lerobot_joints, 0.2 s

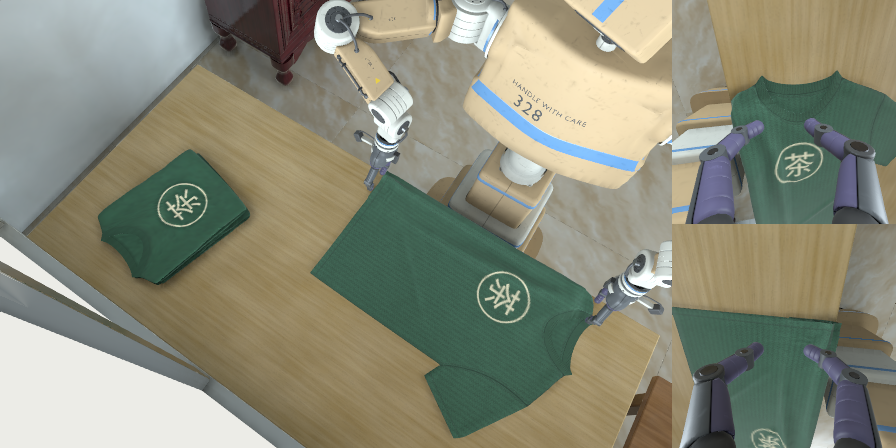R joints 98 52 -120 133 -67 -21 -13, 298 -309 902, 15 0 -99, -99 1 -15, 47, tips 0 -32 146, 0 31 147. L joints 97 54 -119 131 -67 -20 -18, 303 321 902, 14 0 -99, 99 0 14, 47, tips 0 32 146, 0 -31 147. Torso joints 556. Base. Camera 906 -40 2117, -33 -22 -92, -56 83 1
{"right_j1.pos": 97.8, "right_j2.pos": 51.5, "right_j3.pos": -119.5, "right_j4.pos": 132.6, "right_j5.pos": -67.0, "right_j6.pos": -20.9, "right_j7.pos": -12.6, "right_grip.pos": 37, "right_thumb_x.pos": 0.0, "right_thumb_y.pos": -32.3, "right_thumb_z.pos": 146.2, "right_index_x.pos": 0.0, "right_index_y.pos": 31.3, "right_index_z.pos": 146.9, "left_j1.pos": 97.4, "left_j2.pos": 54.3, "left_j3.pos": -118.5, "left_j4.pos": 130.8, "left_j5.pos": -67.1, "left_j6.pos": -19.7, "left_j7.pos": -17.6, "left_grip.pos": 37, "left_thumb_x.pos": 0.0, "left_thumb_y.pos": 32.1, "left_thumb_z.pos": 145.9, "left_index_x.pos": 0.0, "left_index_y.pos": -31.5, "left_index_z.pos": 146.5, "t1.pos": 555.6, "forward.pos": 0.0, "left.pos": 0.0, "turn_left.pos": 0.0}

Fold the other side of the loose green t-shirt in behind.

{"right_j1.pos": 97.9, "right_j2.pos": 49.2, "right_j3.pos": -117.8, "right_j4.pos": 124.1, "right_j5.pos": -66.6, "right_j6.pos": -14.6, "right_j7.pos": -17.9, "right_grip.pos": 38, "right_thumb_x.pos": 0.0, "right_thumb_y.pos": -32.5, "right_thumb_z.pos": 146.2, "right_index_x.pos": 0.0, "right_index_y.pos": 31.7, "right_index_z.pos": 146.9, "left_j1.pos": 97.5, "left_j2.pos": 51.3, "left_j3.pos": -116.9, "left_j4.pos": 122.4, "left_j5.pos": -66.9, "left_j6.pos": -14.3, "left_j7.pos": -22.1, "left_grip.pos": 39, "left_thumb_x.pos": 0.0, "left_thumb_y.pos": 32.2, "left_thumb_z.pos": 146.0, "left_index_x.pos": 0.0, "left_index_y.pos": -31.8, "left_index_z.pos": 146.5, "t1.pos": 555.7, "forward.pos": 0.2, "left.pos": 0.0, "turn_left.pos": 0.0}
